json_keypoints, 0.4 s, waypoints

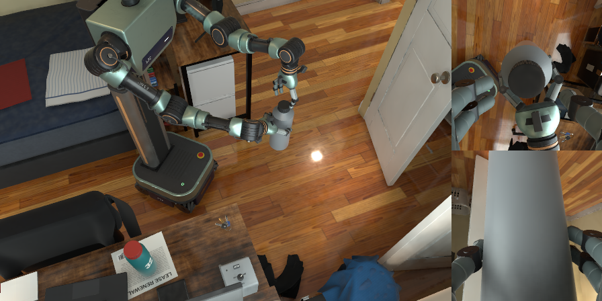R 668 39 183, 28 77 -57, -94 34 0, 81, tips 0 -50 146, 12 48 147, -12 49 147. L 671 46 339, 0 0 -100, 81 -59 0, 71, tips 0 45 145, 12 -43 147, -12 -43 147. Camera 910 -867 1352, -28 48 -83, 90 44 -5
{"right": {"points": [634.9, -53.7, 252.5, 716.0, 21.3, 183.4, 620.9, 55.9, 183.5], "thumb": [0.0, -49.7, 145.6], "index": [11.5, 48.4, 146.7], "middle": [-11.5, 48.7, 146.8]}, "left": {"points": [671.0, 45.2, 458.8, 708.3, 19.0, 338.8, 634.5, 72.4, 338.8], "thumb": [0.0, 44.8, 145.4], "index": [11.5, -43.4, 146.7], "middle": [-11.5, -43.3, 146.9]}}

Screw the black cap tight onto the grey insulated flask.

{"right": {"points": [634.5, -54.1, 253.7, 708.7, 23.5, 184.8, 627.4, 53.1, 184.9], "thumb": [0.0, -22.7, 142.3], "index": [11.5, 25.7, 144.8], "middle": [-11.5, 27.0, 144.8]}, "left": {"points": [673.4, 46.3, 416.9, 704.8, 24.4, 296.8, 642.4, 69.5, 297.0], "thumb": [0.0, 38.1, 145.0], "index": [11.5, -38.0, 146.2], "middle": [-11.5, -37.9, 146.4]}}
